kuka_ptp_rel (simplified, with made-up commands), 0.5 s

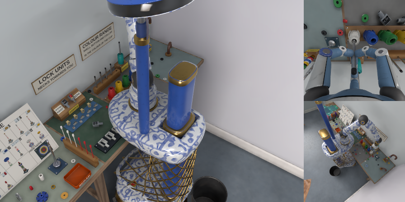R joints 40 37 -11 103 11 41 -117, 370 -353 159, 0 0 -100, 50 87 0, 4, tips 0 -10 132, 8 5 132, -9 5 132. Torso joints 584. Base. Camera -625 876 1376, 40 -56 -72, -81 -58 0

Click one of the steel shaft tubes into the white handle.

PTP_REL {A1 0.29, A2 1.34, A3 0.41, A4 0.14, A5 0.26, A6 -1.49, A7 -0.18}
GRIP(2.7)
